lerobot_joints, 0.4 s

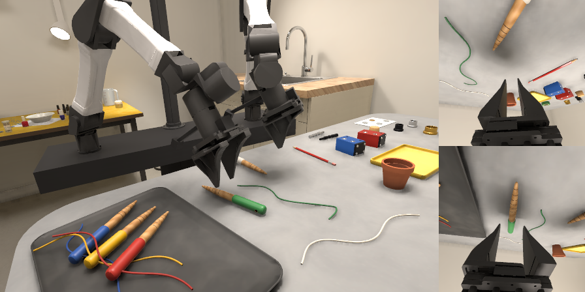R joints 37 30 99 19 98 12, 445 -25 52, 50 21 -84, -39 92 0, 46. L joints 28 20 101 52 116 74, 403 162 86, 30 35 -89, -74 67 1, 23. Camera 899 -231 312, -86 38 -34, 43 90 -6
{"right_j1.pos": 37.2, "right_j2.pos": 29.9, "right_j3.pos": 98.9, "right_j4.pos": 19.3, "right_j5.pos": 97.9, "right_j6.pos": 12.3, "right_grip.pos": 62, "left_j1.pos": 27.9, "left_j2.pos": 20.2, "left_j3.pos": 101.2, "left_j4.pos": 52.0, "left_j5.pos": 116.5, "left_j6.pos": 74.3, "left_grip.pos": 31}

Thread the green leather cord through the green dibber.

{"right_j1.pos": 36.8, "right_j2.pos": 34.1, "right_j3.pos": 98.4, "right_j4.pos": 15.1, "right_j5.pos": 97.1, "right_j6.pos": 10.8, "right_grip.pos": 62, "left_j1.pos": 27.9, "left_j2.pos": 20.2, "left_j3.pos": 101.2, "left_j4.pos": 52.0, "left_j5.pos": 116.5, "left_j6.pos": 74.3, "left_grip.pos": 30}
